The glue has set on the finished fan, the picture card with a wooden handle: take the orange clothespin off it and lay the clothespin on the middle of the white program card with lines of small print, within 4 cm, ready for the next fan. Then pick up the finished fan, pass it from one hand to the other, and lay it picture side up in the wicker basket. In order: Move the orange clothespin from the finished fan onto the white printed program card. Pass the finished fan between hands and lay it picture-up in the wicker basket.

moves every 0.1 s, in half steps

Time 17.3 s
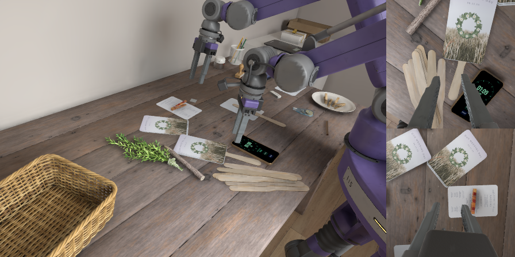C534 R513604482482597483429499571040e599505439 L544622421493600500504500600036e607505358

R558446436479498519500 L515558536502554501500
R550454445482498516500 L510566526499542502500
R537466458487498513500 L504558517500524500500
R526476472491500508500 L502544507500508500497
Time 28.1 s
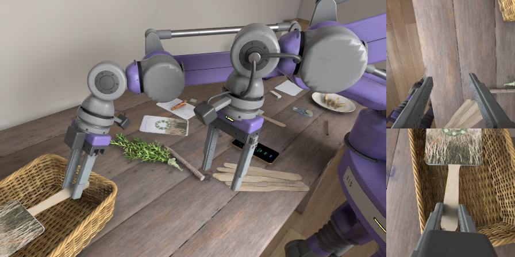C534 R445615349471590467425501566026e564547394 L520593346495600494428500570061e617493329

R502572504503506497500
R502576504504506498500
R503578505504506498500
R502572507504506498500
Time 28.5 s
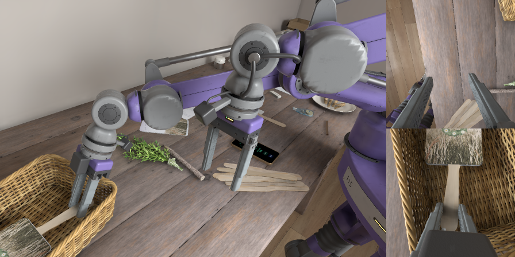C534 R446632350471591470428500570026e563553393 L520593346495600494428500570061e617493329

R501556506503504497500
R500538503501502498500
R502526501
R500520500
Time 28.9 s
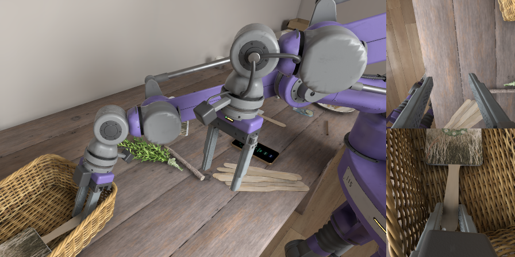C534 R446640351472592472429500571026e562558393 L520593346495600494428500570061e617493329

R500512500
hold
R500500500
hold
